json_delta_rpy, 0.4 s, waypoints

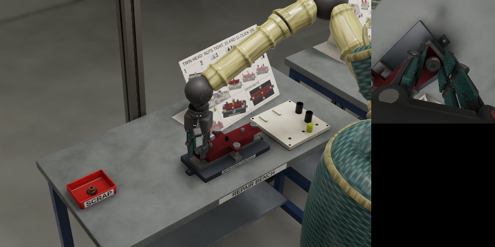R 636 28 92, 0 -1 -100, 89 45 0, 31. Base. Camera -318 967 1211, 59 -54 -60, -68 -73 0

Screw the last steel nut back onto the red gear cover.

{"arm": {"position": {"x": 1.1, "y": -1.2, "z": -0.1}, "rotation": {"roll": 0.1, "pitch": 0.0, "yaw": 48.6}}}
